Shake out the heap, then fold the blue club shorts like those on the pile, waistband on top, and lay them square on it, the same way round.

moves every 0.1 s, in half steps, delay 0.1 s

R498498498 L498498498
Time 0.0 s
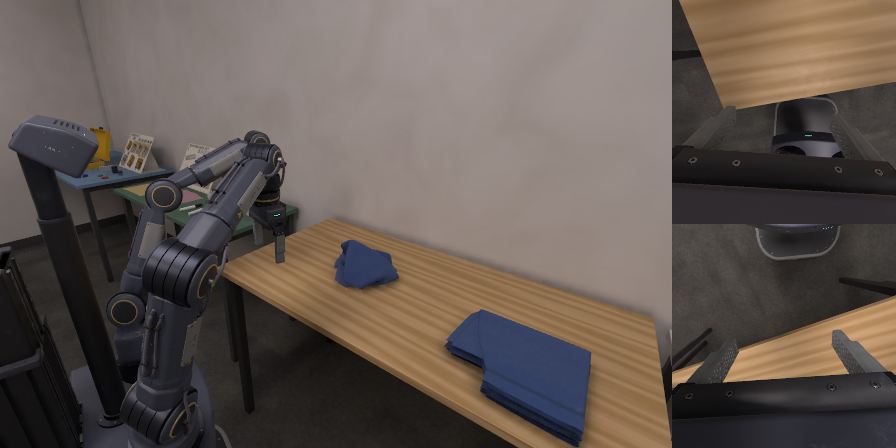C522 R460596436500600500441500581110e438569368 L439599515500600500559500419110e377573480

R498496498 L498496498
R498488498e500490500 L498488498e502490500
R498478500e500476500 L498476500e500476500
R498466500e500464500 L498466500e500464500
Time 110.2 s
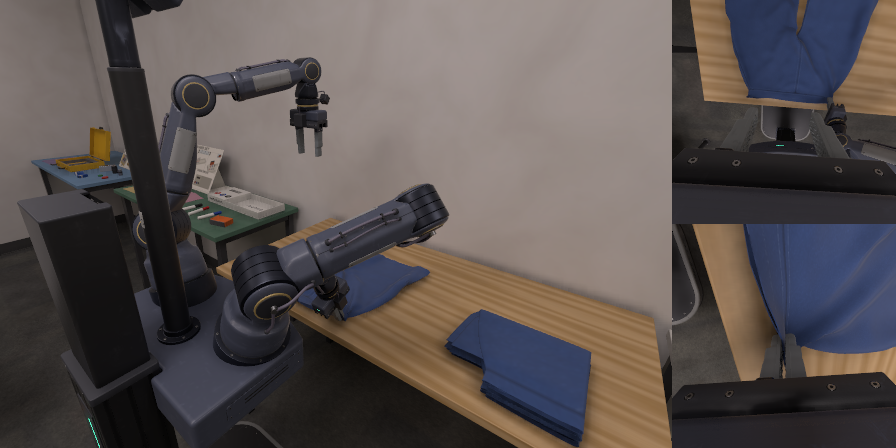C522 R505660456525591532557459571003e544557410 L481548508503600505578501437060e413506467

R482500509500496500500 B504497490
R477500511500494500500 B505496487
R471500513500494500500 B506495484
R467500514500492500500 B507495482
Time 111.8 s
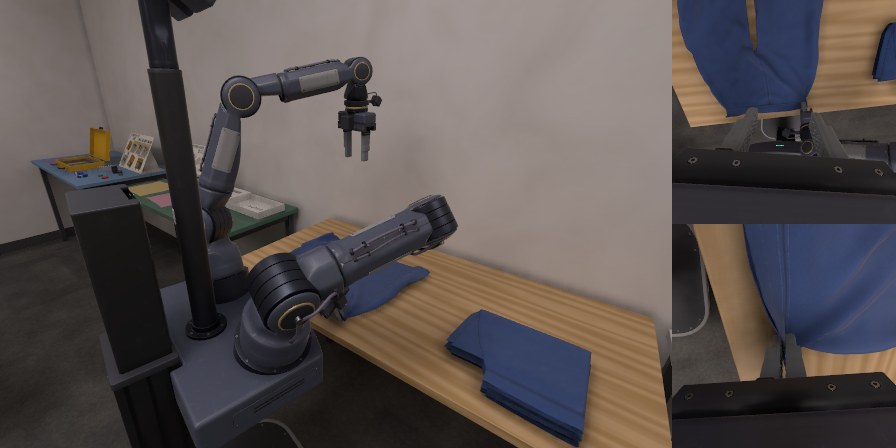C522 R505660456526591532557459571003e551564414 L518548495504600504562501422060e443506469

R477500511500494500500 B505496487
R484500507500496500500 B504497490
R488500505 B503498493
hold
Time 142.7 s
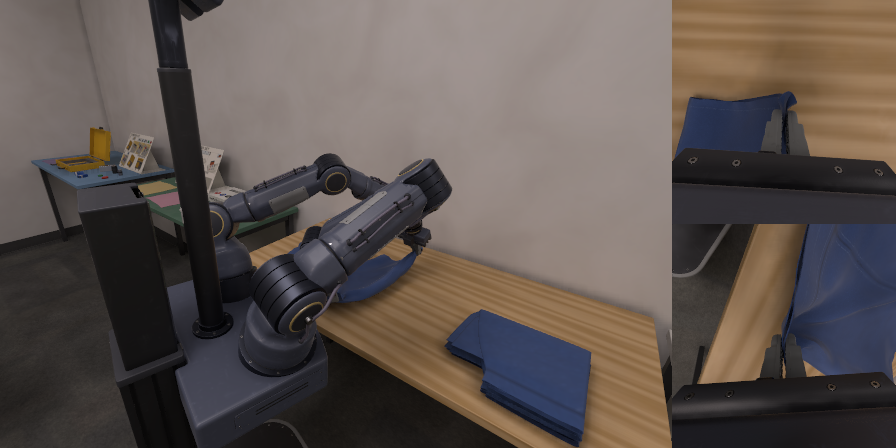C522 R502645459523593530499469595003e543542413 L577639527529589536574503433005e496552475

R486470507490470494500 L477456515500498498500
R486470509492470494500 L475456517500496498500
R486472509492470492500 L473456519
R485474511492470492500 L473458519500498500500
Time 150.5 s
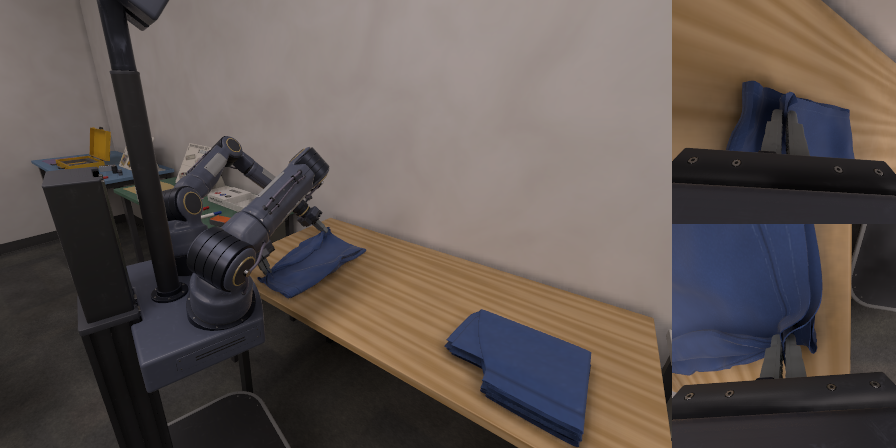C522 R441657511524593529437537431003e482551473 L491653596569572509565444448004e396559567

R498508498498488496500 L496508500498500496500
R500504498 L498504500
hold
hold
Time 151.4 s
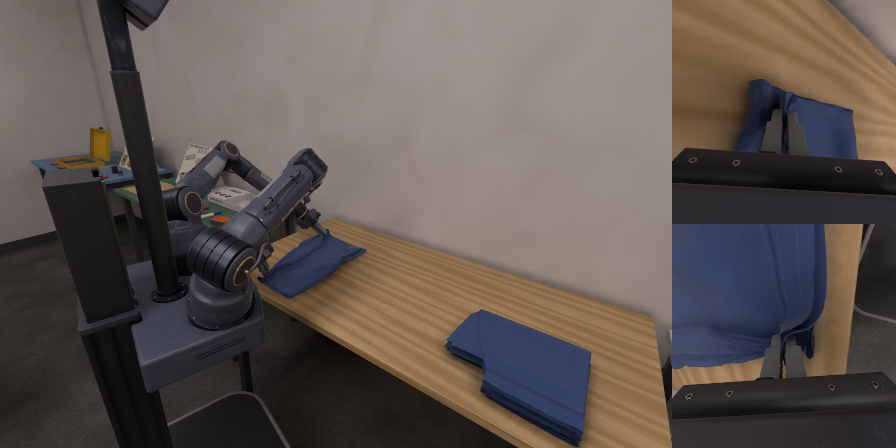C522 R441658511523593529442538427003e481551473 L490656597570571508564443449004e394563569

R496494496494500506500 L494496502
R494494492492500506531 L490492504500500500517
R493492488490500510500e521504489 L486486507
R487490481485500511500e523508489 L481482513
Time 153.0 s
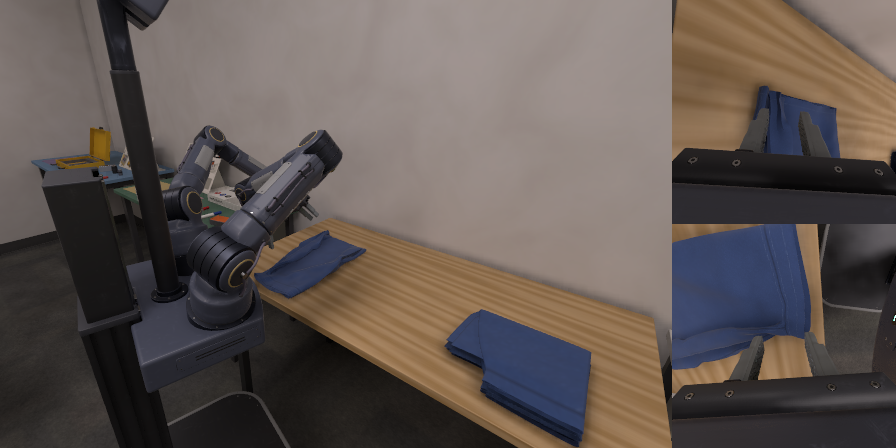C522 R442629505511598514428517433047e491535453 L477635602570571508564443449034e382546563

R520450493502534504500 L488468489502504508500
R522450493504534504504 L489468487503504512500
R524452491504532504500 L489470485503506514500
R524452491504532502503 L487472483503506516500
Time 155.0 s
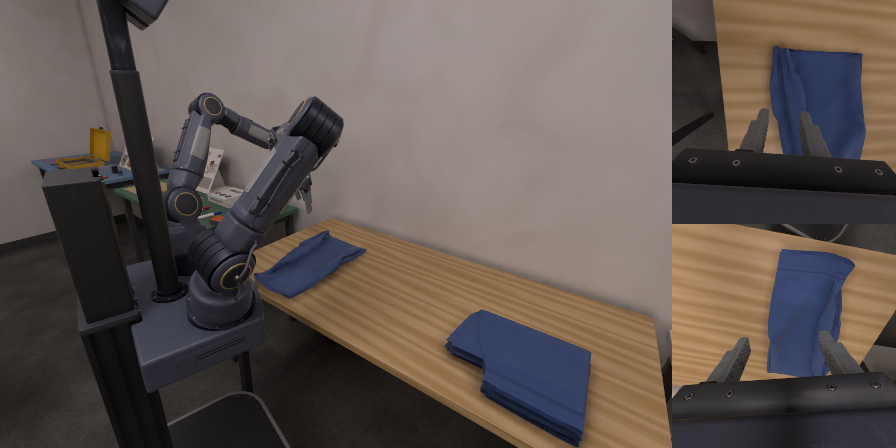C522 R472591500511599510412505547080e490517420 L466610587528595509570486430034e394518539

R538486494502532502500 L493488478503506514500
R538490494504532504504 L493490476505506514500
R534494494504528504500 L495494478503504514500
R530496493502524502503 L495494480503504512500
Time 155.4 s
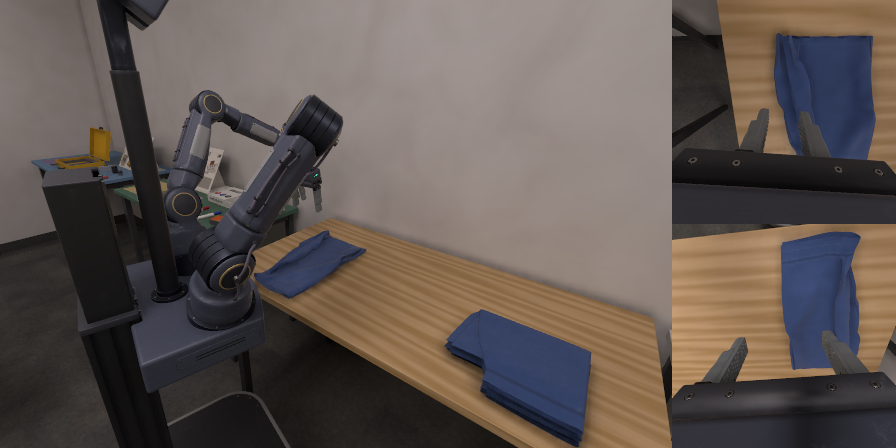C522 R481588499510599510425501566087e490517417 L465608582519598511568495426034e396517536

R522496495502518500500 L495496484502504508500
R516498497502514500500 L497498488502502506500
hold
R502498498
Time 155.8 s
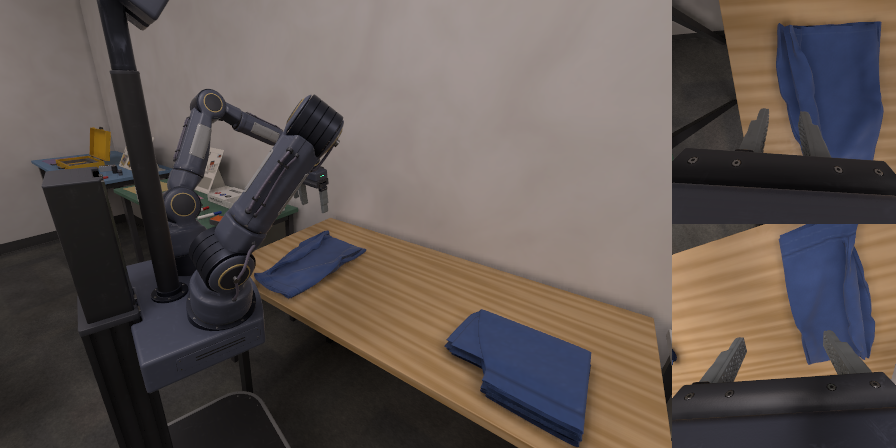C522 R485588498511599509434500575090e490517416 L464608580513598512566500425034e397516535

L498498498
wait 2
L500498498
L500498496500504500500
L502498490500508500500
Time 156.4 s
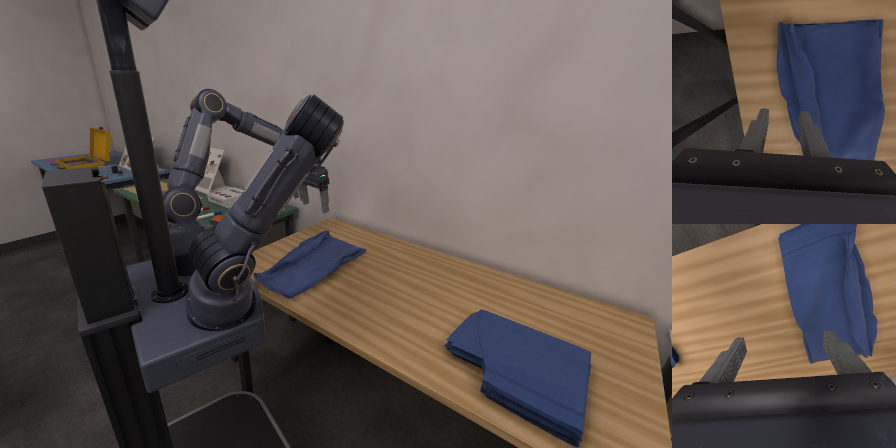C522 R485588498511599509434500575090e490517416 L464608580513598512566500425034e397516535

L503500484500514502508
L505500480500518502500
L507504476500524504517
L509508472500530504500
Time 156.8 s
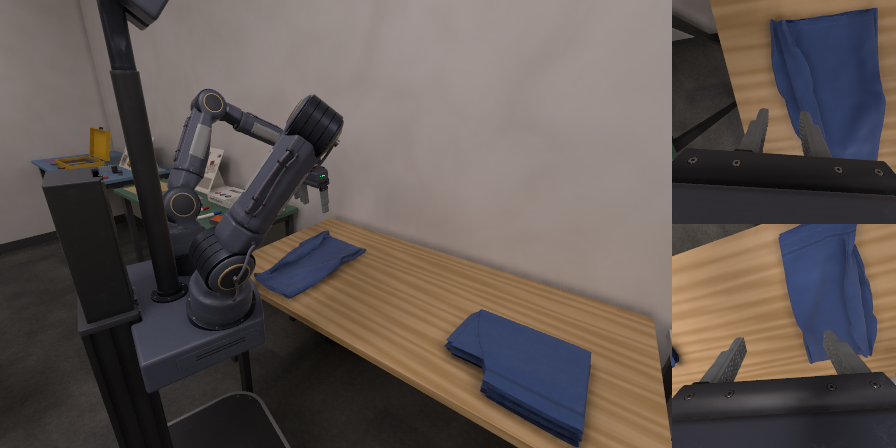C522 R485588498511599509434500575090e490517416 L465608577513599510557501418048e397516535

L512512469500534506508
L512514469500536506500
L511518471500534506508
L511522471500534504500
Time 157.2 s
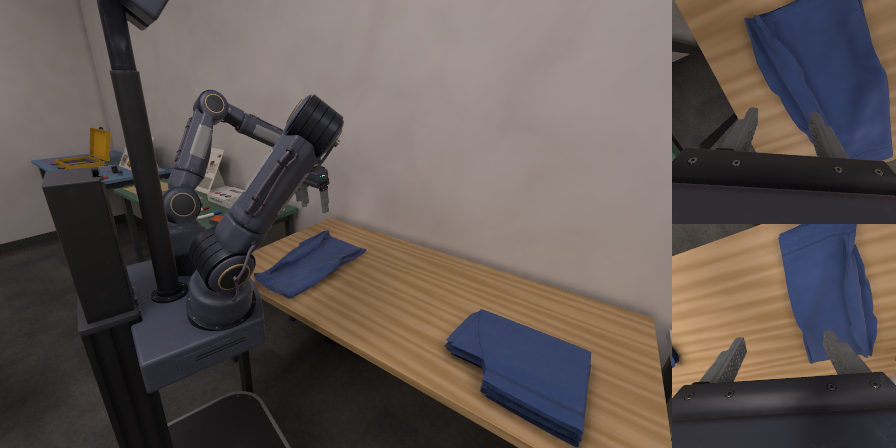C522 R485588498511599509434500575090e490517416 L468611571511599507535502406066e399517536

L511524473500534504509
L513526475500536504500
L515530475500536506508
L515532475500534506500
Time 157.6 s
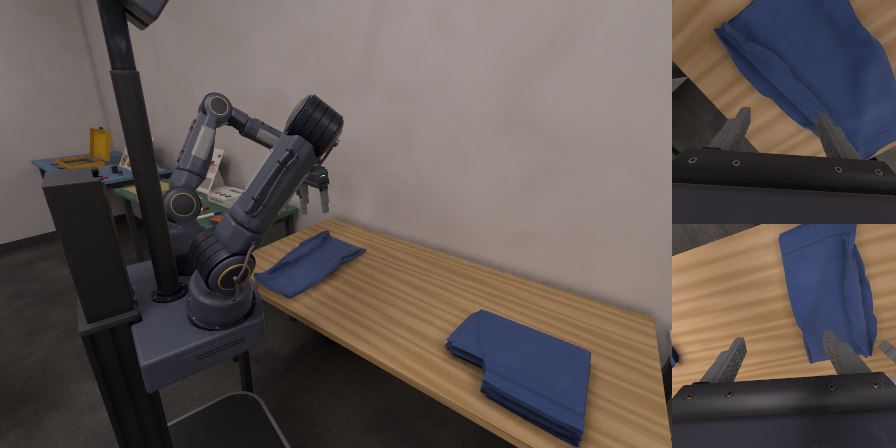C522 R485588498511599509434500575090e490517416 L471617565509600504510503401083e403520538

L515534475500534506509
L515536477500534504500
L517540479500534504508
L517542479500534504500
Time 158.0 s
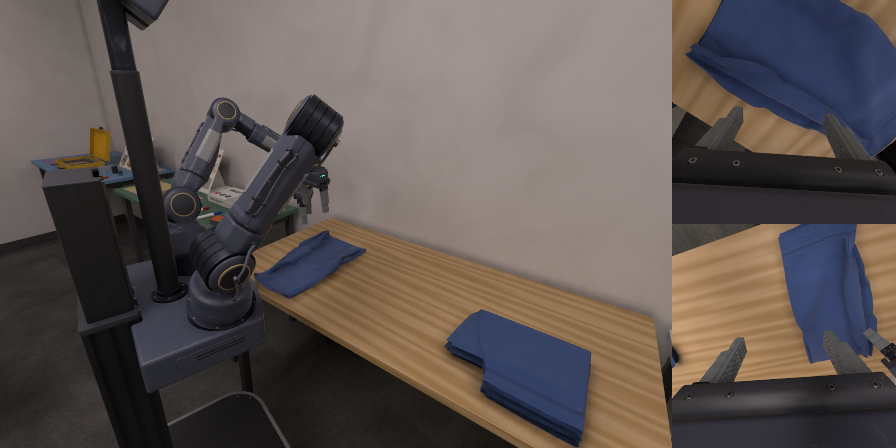C522 R485588498511599509434500575090e490517416 L474625561505600502485503401100e408525541

L517542479500534506508
L517542481500534506500
L519548481500532504500
L519552481500524502500
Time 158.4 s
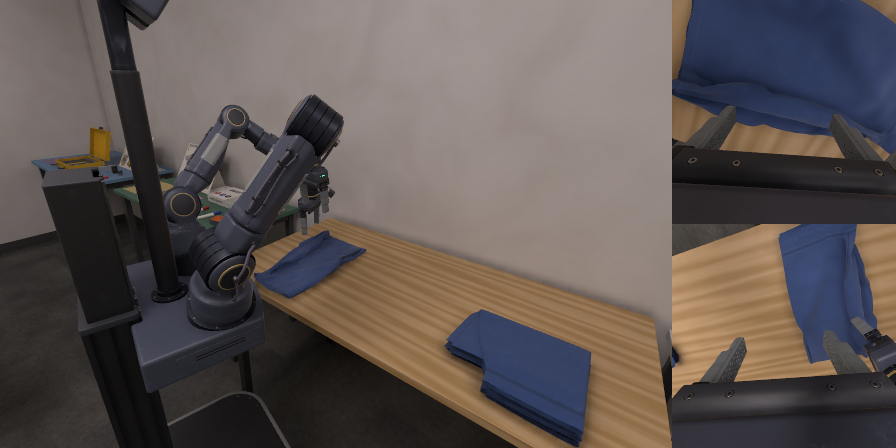C522 R485588498511599509434500575090e490517416 L478635557501600500461501408110e416531544

L521560481500514502500
L523576483
L519578489500502500500
L506570496
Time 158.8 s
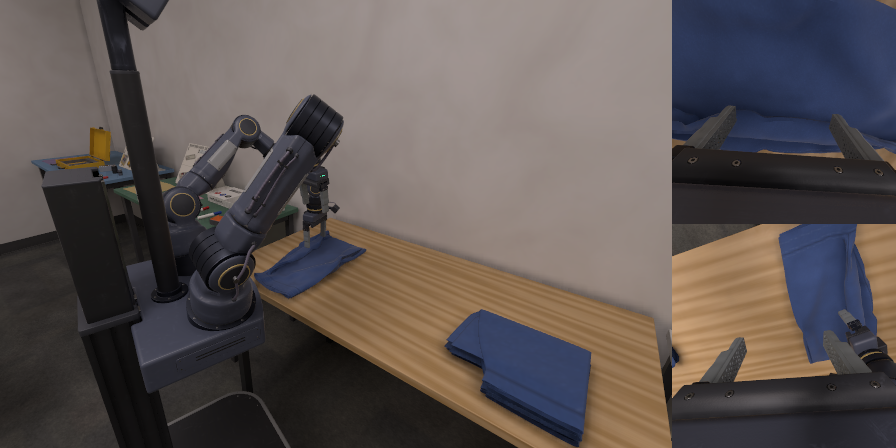C522 R485588498511599509434500575090e490517416 L483649553500600500452500412110e425540545

L498552500
L494538502
L494522502
L496510500
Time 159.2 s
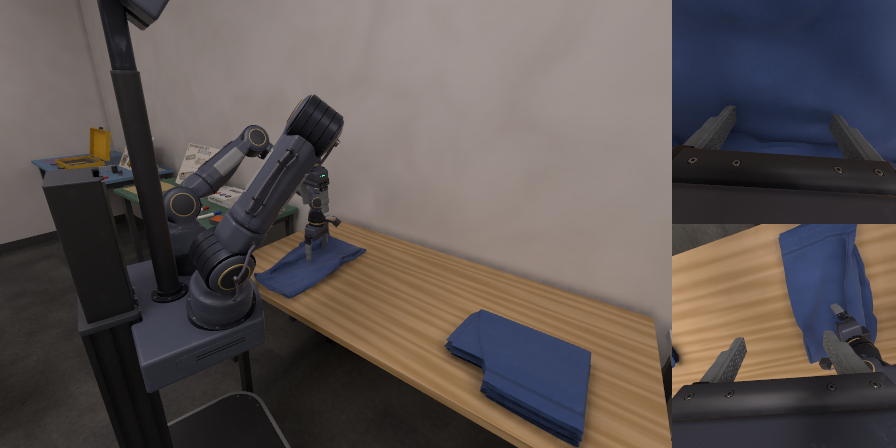C522 R485588498511599509434500575090e490517416 L483660554500600500452500412110e428546547

hold
hold
hold
L494498502
L490498506
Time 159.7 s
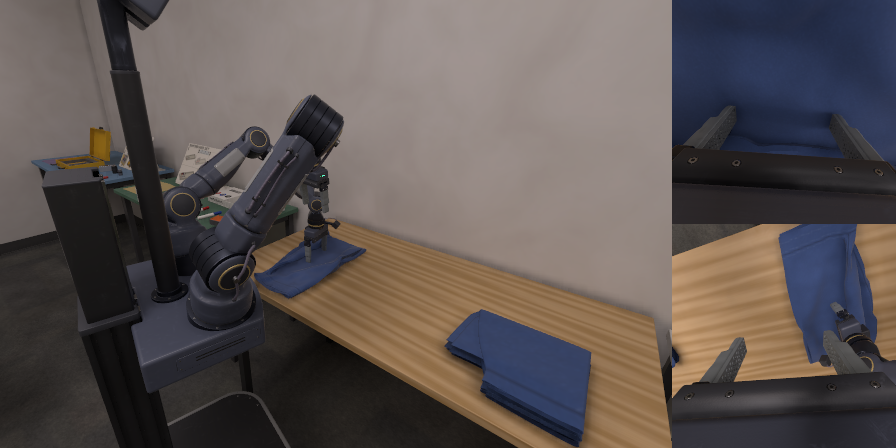C522 R485588498511599509434500575090e490517416 L483661554500600500452500412110e428546547

L484498507
L478498509
L471498513
L467498516
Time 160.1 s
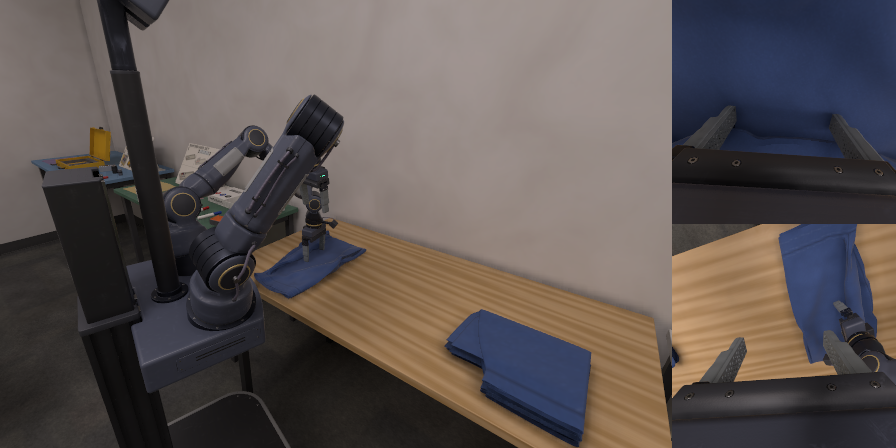C522 R485588498511599509434500575090e490517416 L479661556500600500452500412110e425544548

L465498518
L465500516
L465496518
L467494516
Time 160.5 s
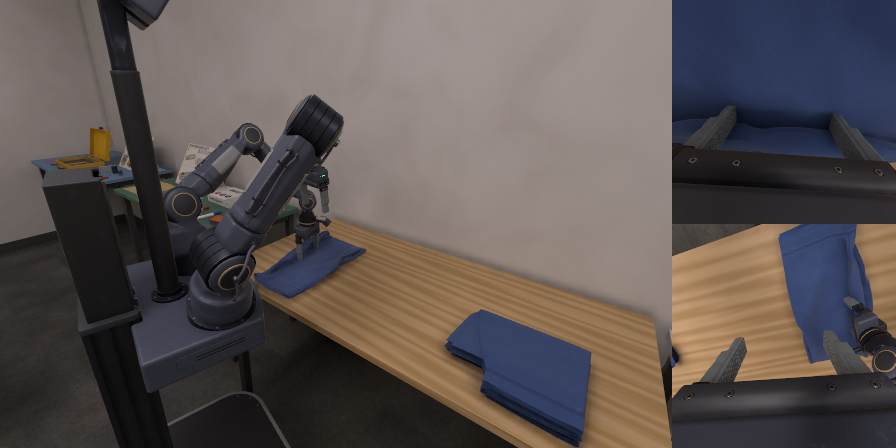C522 R485588498511599509434500575090e490517416 L472661559500600500452500412110e420543550

L467492516
L467492516
L465490516
L467488516
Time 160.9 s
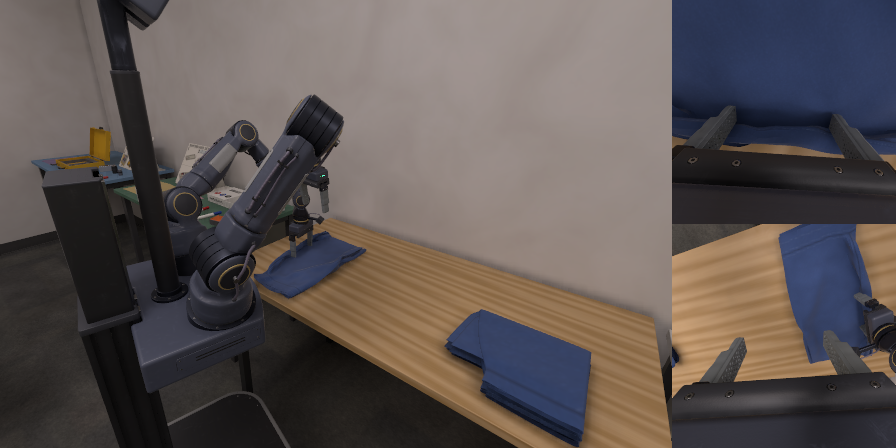C522 R485588498511599509434500575090e490517416 L465659563500600500452500412110e415540552

L467490514
L467490514
L463488516
L463488518
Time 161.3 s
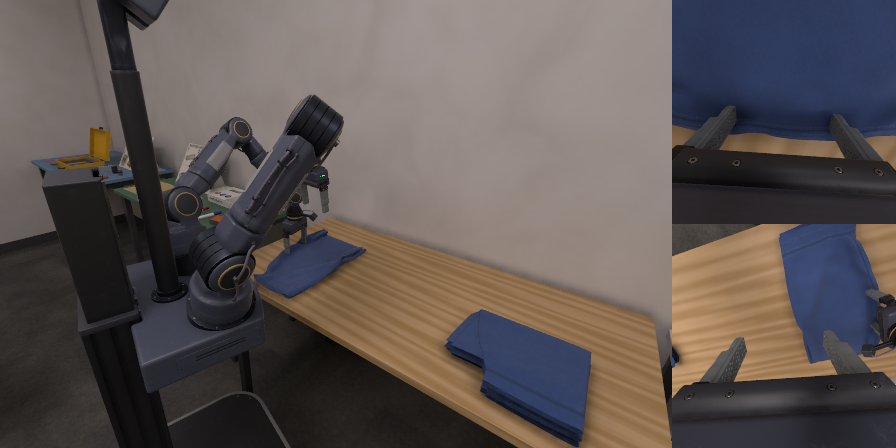C522 R485588498511599509434500575090e490517416 L458657567500600500452500412110e409538553

L465488518
L467488516
L471486513
L480482507
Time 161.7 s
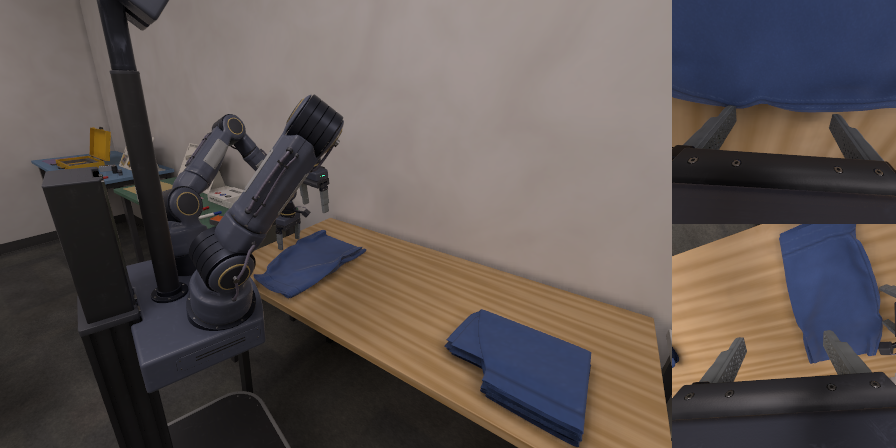C522 R485588498511599509434500575090e490517416 L451655571500600500452500412110e403536553

L486476505
L490470504
L492464504
L494462502
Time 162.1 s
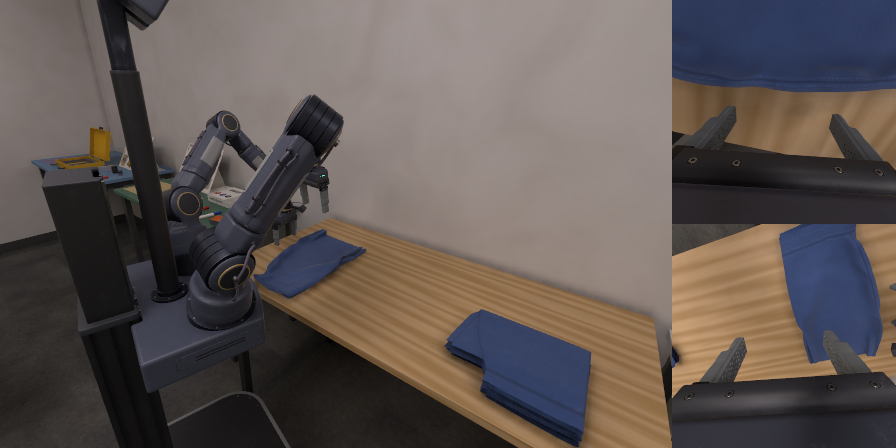C522 R485588498511599509434500575090e490517416 L448650572500600500452500412110e399532552

L496462500
L496466498
L498472500
L498480498
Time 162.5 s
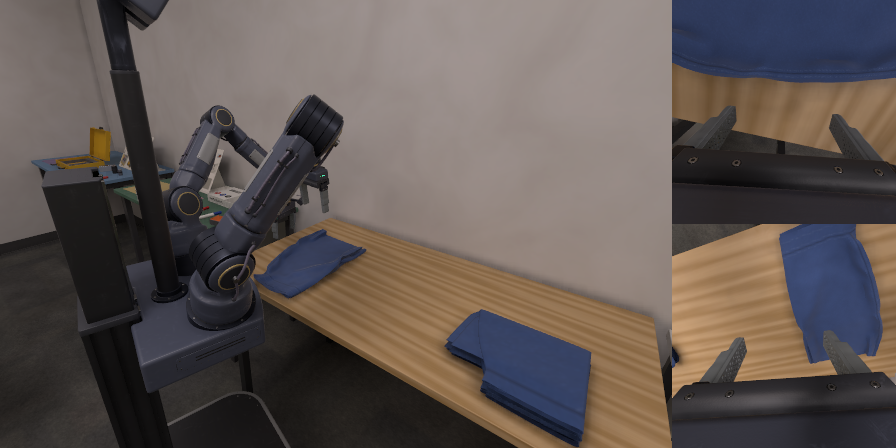C522 R485588498511599509434500575090e490517416 L448643573500600500452500412110e396528549

L500488498
hold
hold
hold
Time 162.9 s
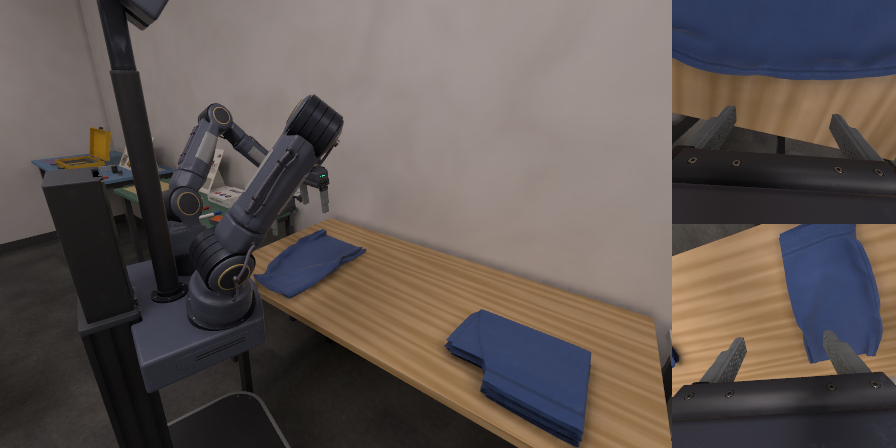C522 R485588498511599509434500575090e490517416 L448641573500600500452500412110e396528549

R504502502500504502496 L502498496
R508506508500510502500 L508498494500502498496
R511512517500516504500 L514500495500504498500e502510508
R515518521500522504500 L518500493498504498491
R519524527500528506500 L522502491498506498500
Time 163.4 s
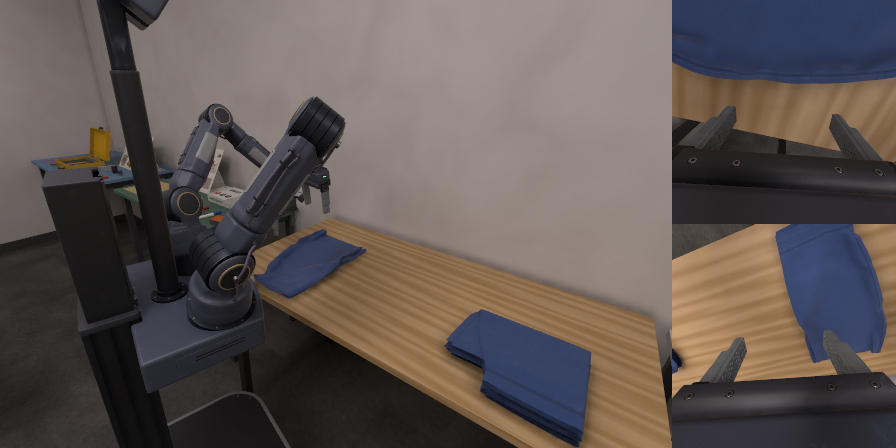C522 R487590501509599508441499580087e492519420 L450641572501600500450500413101e396529550

R520530533500532506500 L527502489498508498495
R520532535500534506500 L529504487498508498500
R520536535500536506500 L527504487498506496495
R516538533502534506500 L523504489498506496500
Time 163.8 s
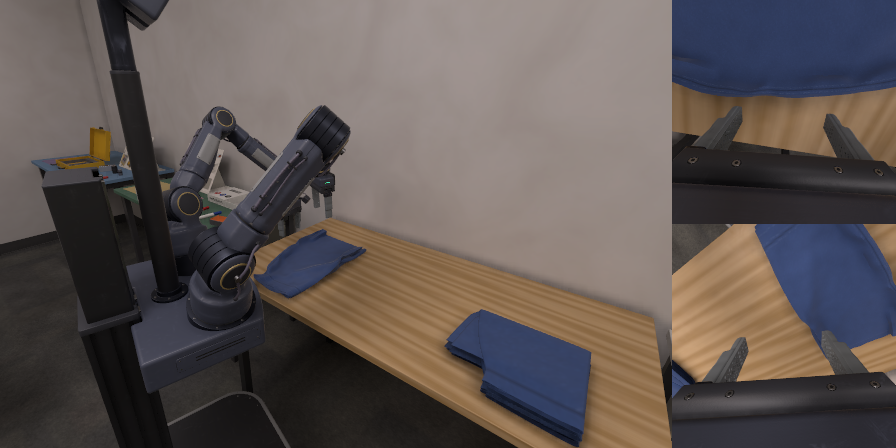C522 R492596509506600505461497592086e494524429 L456642570502600498446499416091e399531551

R516542533502536508500 L522506491498506496495
R514542533502536508500 L520508491498508496500
R514544533500534506500 L518508491498508496500
R513546531500534506500 L514508491498506498500
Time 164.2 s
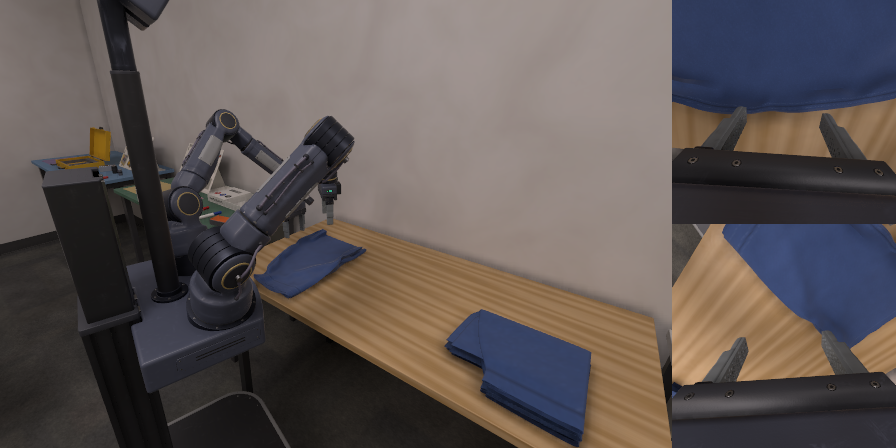C522 R495606516502600504487496599086e497530438 L460644569505600496442500419086e401534552

R511548531502534506500 L512508491500506498500
R509548530502534508500 L510510490500506498500
R509550528502536508500 L508510492498506498500
R509550528502534506500e502532536 L506514494
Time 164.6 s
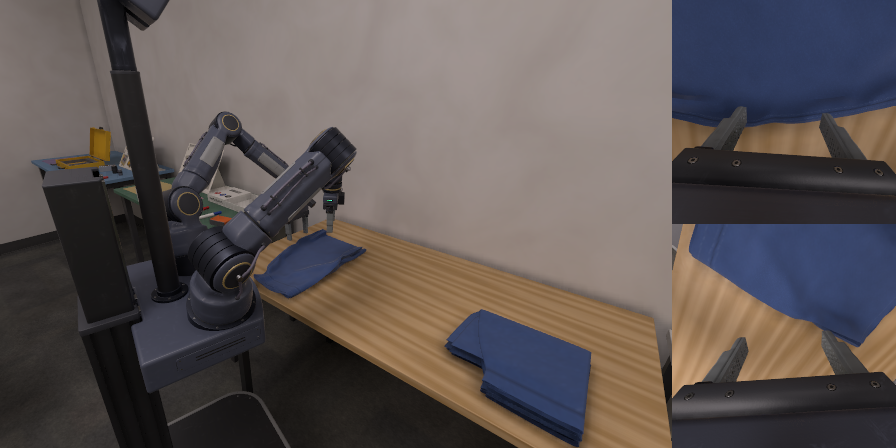C522 R498616523497600504513496599086e499537446 L463646567506600495438500421086e403536553

R507552526500534506500e500532538 L504516492
R505552526500534506500 L504520492
R507556526500532506500 L504522494
R505560530500528504500 L504524496
